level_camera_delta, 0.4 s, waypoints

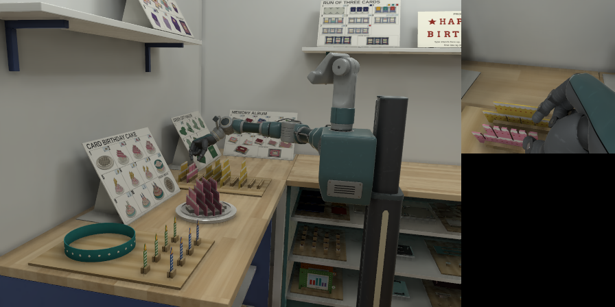R -155 402 1823, -22 79 -58, -93 1 37, 9, tips 15 30 124, 15 64 125, 6 44 74, -10 40 66, -21 39 59. Base. Camera 504, 0 20 98, 100 -2 0

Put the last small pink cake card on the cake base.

R499517500500500500491t500507500i500493500m500500500r500500499l500500500 B500500500
